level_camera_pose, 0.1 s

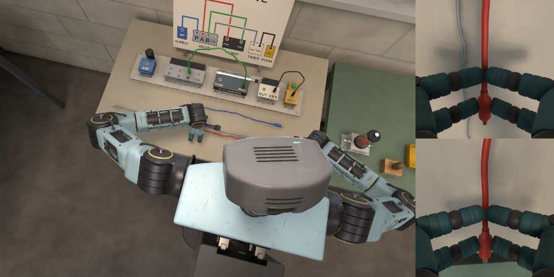R 373 1097 248, 2 100 7, 23 -7 97, 0, tips 19 -7 109, 19 8 109, -19 12 108, -19 -12 108. L -36 1097 349, 1 100 7, -24 7 -97, 0, tips 19 7 108, 19 -8 108, -19 -12 108, -19 12 108. Base. Camera 1136, 0 96 27, 100 0 0
R593774312502600507523493597000t500500500i500500500m500500500r500500500 L491774337501600507476507403000t500500500i500500500m500500500r500500500 B500500500

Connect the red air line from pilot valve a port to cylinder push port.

R593768313505598521523478595000t500508494i500488491m500490492r500510492 L492767338505597522476522405000t500493494i500511491m500510492r500490492
